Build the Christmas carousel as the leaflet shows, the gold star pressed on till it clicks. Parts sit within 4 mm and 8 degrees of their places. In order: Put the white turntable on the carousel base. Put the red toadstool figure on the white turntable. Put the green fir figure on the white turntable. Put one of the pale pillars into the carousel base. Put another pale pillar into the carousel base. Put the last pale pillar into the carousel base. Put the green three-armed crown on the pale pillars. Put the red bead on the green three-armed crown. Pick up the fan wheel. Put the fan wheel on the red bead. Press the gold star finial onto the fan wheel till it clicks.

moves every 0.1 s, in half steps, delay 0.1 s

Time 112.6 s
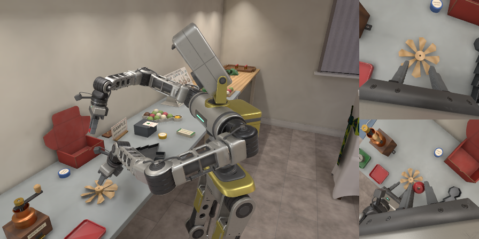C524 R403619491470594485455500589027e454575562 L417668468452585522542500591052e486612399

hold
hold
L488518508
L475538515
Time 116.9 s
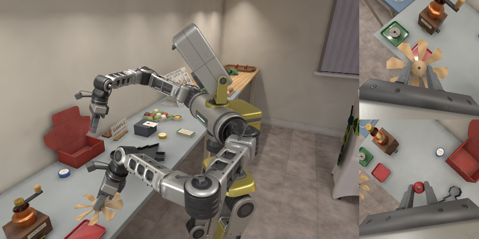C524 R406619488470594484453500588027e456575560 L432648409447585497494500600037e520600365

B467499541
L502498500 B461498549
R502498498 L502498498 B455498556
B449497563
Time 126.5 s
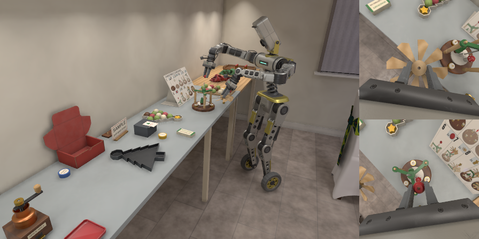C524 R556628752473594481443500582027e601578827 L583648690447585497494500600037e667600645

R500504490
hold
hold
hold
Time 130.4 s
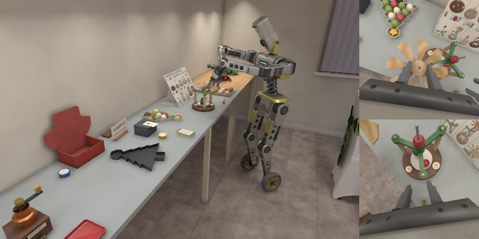C524 R582650756470593478440500580035e603585839 L551631711451585519536500593037e641593673

R583560534e505526525 L444470538500522502500
R572550528498498500500e504524519 L465480522500514502500
R557538521 L486492508
R534522513
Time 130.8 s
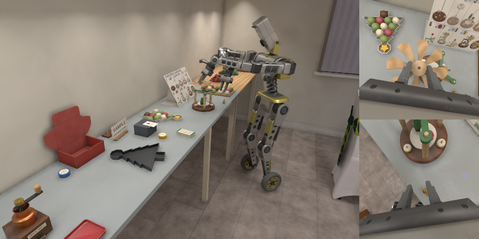C524 R598661762470593477439500579035e604590843 L541625718453585525549501587037e636590688

R513510505
L500502500
hold
hold
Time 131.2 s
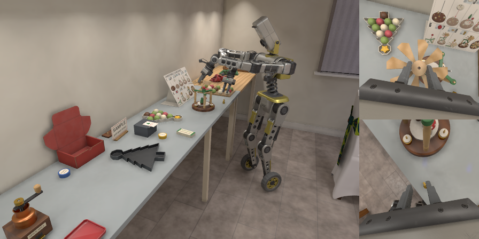C524 R601663763471593477439500579035e604591843 L541625718453585525548501587037e636590687

L507500518
L516502544
L525502560
L528502566
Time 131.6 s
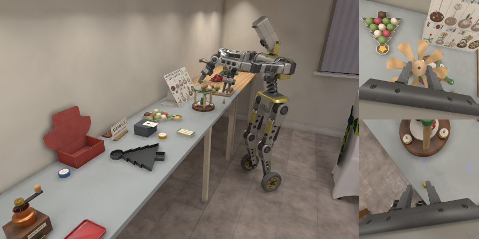C524 R601663763471593477439500579035e604591843 L543625724453585525548501587037e636591686

L526502568500502498500
L525504570
L525506562
L521508551
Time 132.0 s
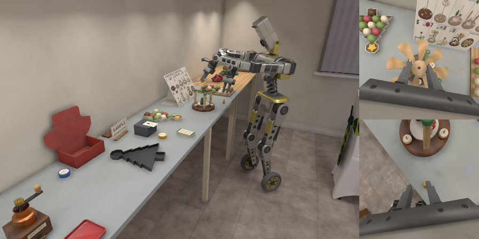C524 R601663763471593477439500579035e604591843 L549626738454585525549501587037e636590688

L512510531
L504514511
L500518500
L500520498
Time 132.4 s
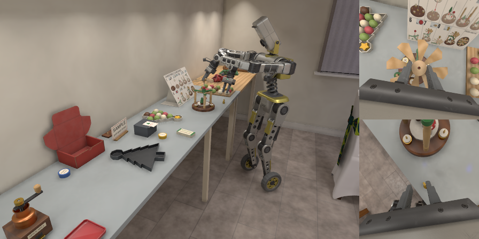C524 R601663763471593477439500579035e604591843 L551629744454585525549501587037e636592689

L500526500
L500532500498500500500
L500534500
L500528500
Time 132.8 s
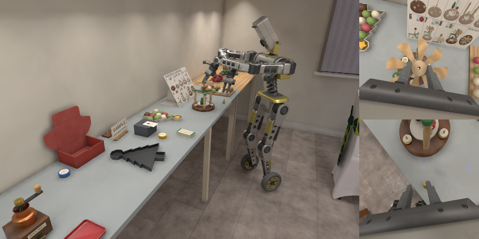C524 R601663763471593477439500579035e604591843 L551635744454585525549501587037e635595689

L500516500
hold
hold
L500502500500500500511
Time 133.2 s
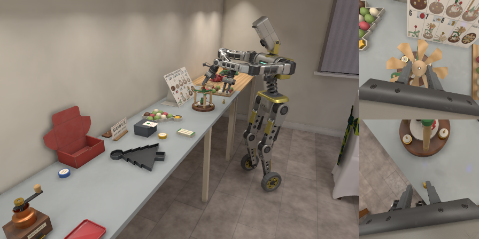C524 R601663763471593477439500579035e604591843 L551637744454585525549501587037e636596688

hold
hold
hold
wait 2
R502502511505484497500 L509482496
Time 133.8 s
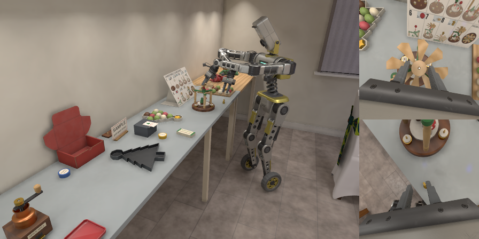C524 R601663763471593477439500579035e604591843 L551638744454585525549501587048e636596688

R506506522509466494500 L523460488
R508508532514454490500 L534440480500498500500
R509510536516448489500 L546434470500496498500
R508508532514452489500 L565448447499486496500
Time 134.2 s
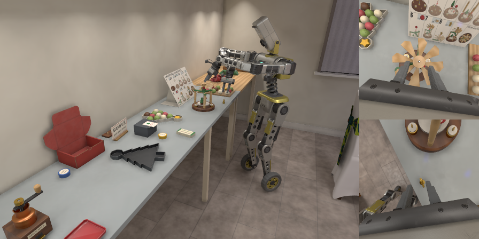C524 R603665769484596479417498556035e607589849 L558627740454585524548501588048e639590680

R508506524510464490500 L584468424500474492500
R504502513505480495500e505490507 L592482412500468490500
Re502492502 L593486410498468487500
L593490410498468487500
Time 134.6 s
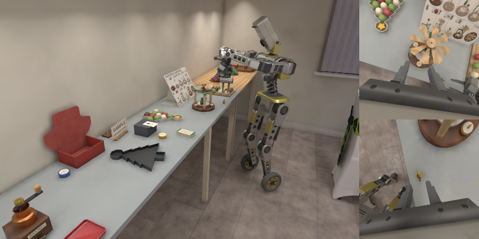C524 R604665772492598481409500541035e609588851 L577621722455588514529500596048e650585662

L595490410498466487500
L592490412498466487500
L587490419498470489500
L572492434498476491500
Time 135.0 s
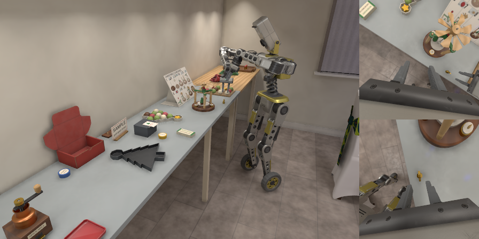C524 R604665772492598481409500541035e609588851 L596619704460591503506499600048e664583648

L552494451499482494500
L528498473499490494500
hold
hold
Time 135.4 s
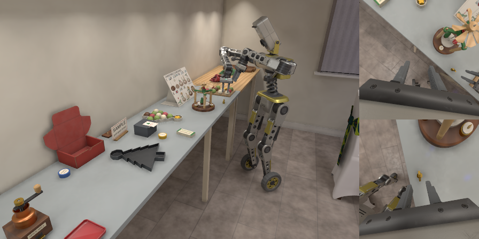C524 R604665772491598481409500542035e609588851 L603618697463593499497500600048e670583644

L498500500500500500500
R500504500 L500500500
R499524496500504500500
R496546491500510500500
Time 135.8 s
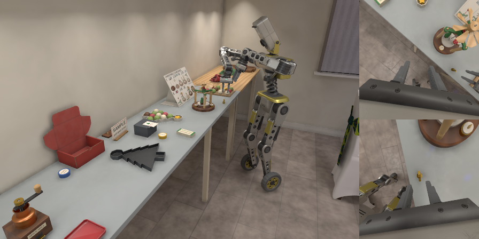C524 R604667772491598481409500542035e608589851 L603618697463593499497500600048e670583645

R494558489500512500500
R494558489500510500500
R496552491
R496544491
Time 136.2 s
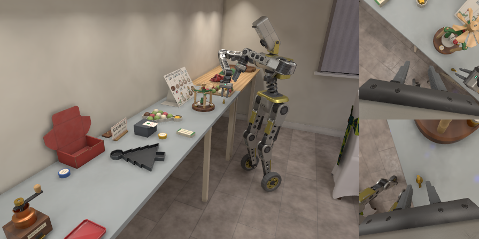C524 R602679770490598482413500549035e605596845 L603618697463593499497500600048e670583645

R497538493e490512478
R497534493e493512482
R497520495
hold
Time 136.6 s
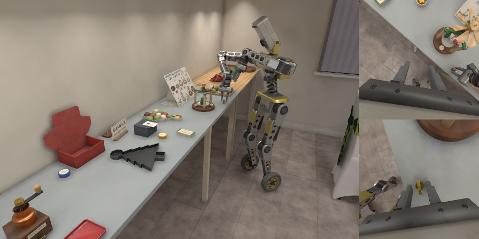C524 R602686768490598482413500549035e603599842 L603618697463593499497500600048e670583645

hold
hold
R500500500500502500465
hold
hold
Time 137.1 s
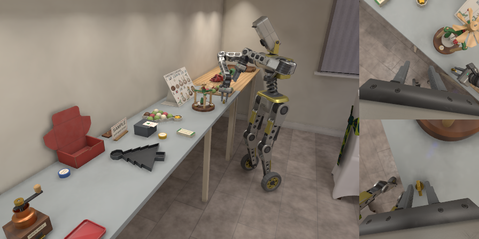C524 R602686768490598482413500549007e603599842 L603618697463593499497500600048e670583645

hold
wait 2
R500476502
R498448500
R487420491
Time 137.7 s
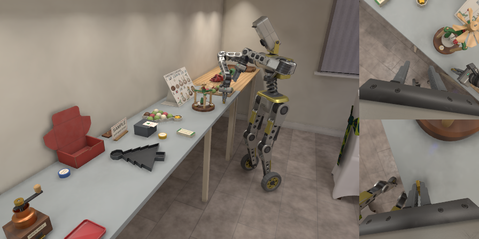C524 R602683769490598482413500549007e604596844 L603618697463593499497500600048e670583645

R476404487
R463396481e505444497
R456394477
R454392475500498500500
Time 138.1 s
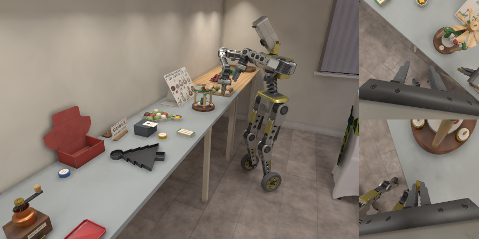C524 R596662765490598482413500549007e605585844 L603618697463593499497500600048e670583645

R454392477
R452392474
R448396474
R437410468e496462458
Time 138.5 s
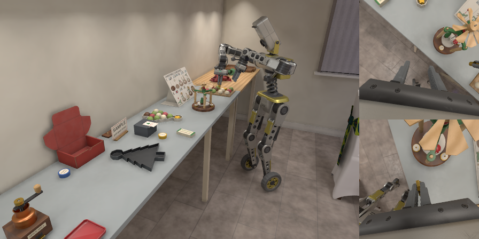C524 R587642761490598481413500548007e605579842 L603618697463593499497500600048e670583645

R422428461
R411454454
R409480454500500502500
R422494463
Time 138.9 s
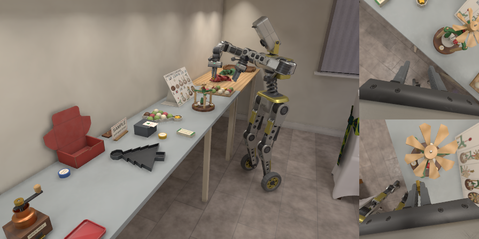C524 R569626752491598482412501548007e602574826 L603618697463593499497500600048e670583645

R442498473
R468500486500500502500
R489502496
hold
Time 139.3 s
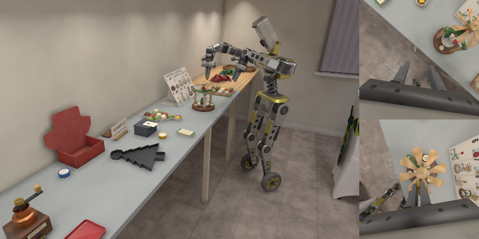C524 R558625747490598481412500548007e601575819 L603618697463593499497500600048e670583645

hold
R481504484
R463508469
R469514472
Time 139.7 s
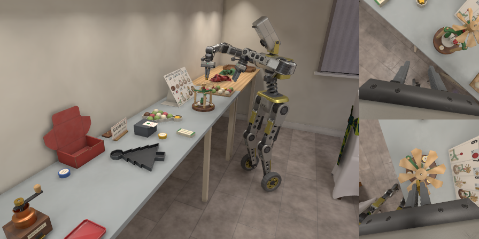C524 R556625745490598481412500548007e600576814 L603618697463593499497500600048e670583645

R484518487
R494516497
R498516500
R500516500
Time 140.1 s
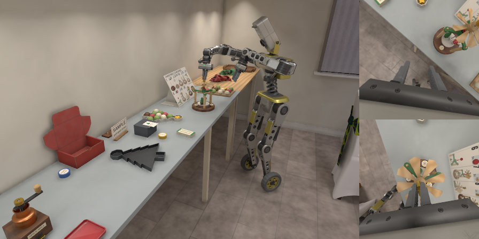C524 R552629742490598481412500548007e599578811 L603618697463593499497500600048e670583645

R500518500
R500526500502500500500
R498530500
R498542500
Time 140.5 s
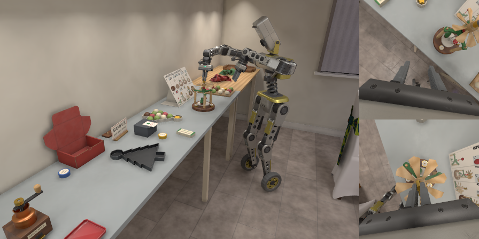C524 R552630742489598481412499548007e599579811 L603618697462593499497500600048e670583645

R498550500503500496500
R498550500
hold
hold
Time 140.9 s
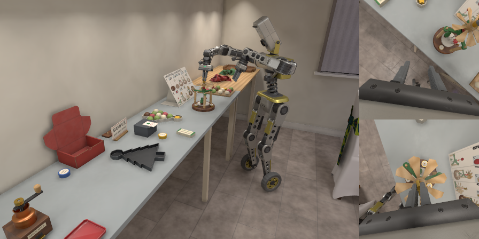C524 R553631742489597481412499548007e599579812 L604618697462593499497500600048e670583645

hold
R498538500
R498524500503498496500
R498510498
R498498498
R498496498
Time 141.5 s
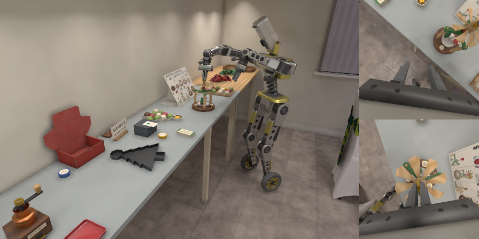C524 R552631742490598481412500548008e599579812 L603618697463593499497500600048e670583645

hold
R500496500500500500500
hold
hold
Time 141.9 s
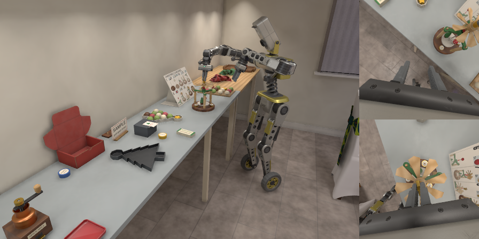C524 R552631742490598481412500548007e599579812 L603618697463593499497500600048e670583645

R500496498500500500516
hold
hold
hold
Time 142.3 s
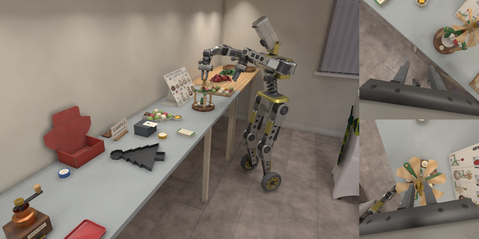C524 R552630742490598481412500548023e599579811 L603618697463593499497500600048e670583645

hold
hold
R503478505
R506452511500502500509
R513430517498510502500e512458523
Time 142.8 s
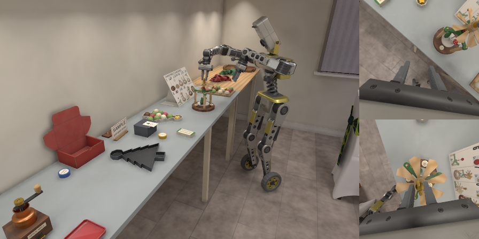C524 R553627743490598481412500548026e600577812 L603618697463593499497500600048e670583645

R522430523495520505530
R532458526490538510500
R540496526485554513518
R537514521486554511500
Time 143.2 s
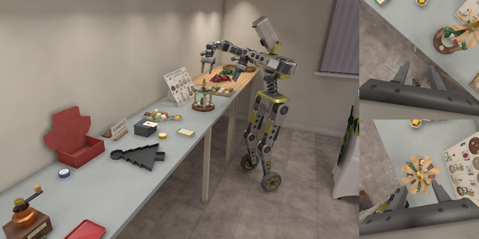C524 R558616747480596479424498565077e603569824 L603618697463593499497500600048e670583645

R530512516488542508500
R517508509493524505500
R506504503
hold
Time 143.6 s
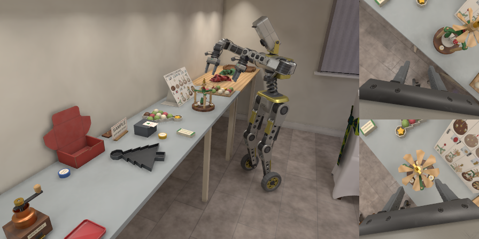C524 R563618750469593479443500582080e605568830 L603618697463593499497500600048e670583645

hold
R500500500500500500500
R500500500
hold
